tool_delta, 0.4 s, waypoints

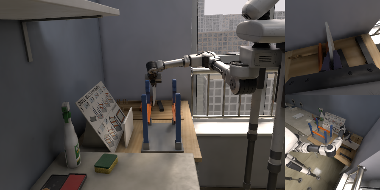R 62 415 1620, 8 71 70, 99 0 -11, 8. Base. Camera 579, -1 28 96, 100 5 0

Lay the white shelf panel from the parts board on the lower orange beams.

R520500477507499495493 B500500500
